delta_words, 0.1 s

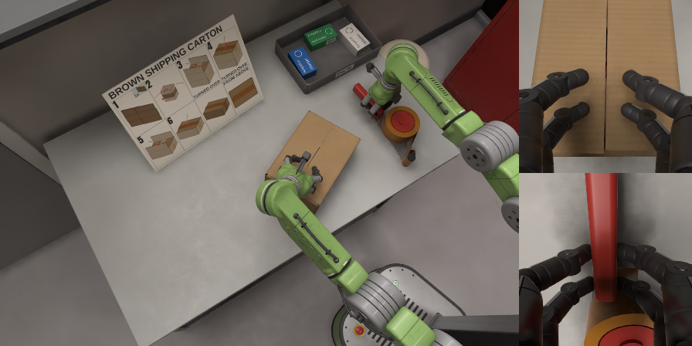R 390 1189 640, 0 100 0, 82 -1 58, 17, tips 18 -17 145, 18 16 145, -18 16 145, -18 -17 145. L 141 1094 389, 34 77 54, 84 1 -55, 30, tips 18 23 147, 18 -23 147, -18 -24 147, -18 24 147. Base. Camera 2076, 2 94 33, 100 -2 0

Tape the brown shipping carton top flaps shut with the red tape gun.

R right 0 tipaway 0 close 16t501521490i500469483m500470484r500532483 L right 2 down 8 tipaway 0 close 1t500500500i500500500m500503500r500502501 B500500500
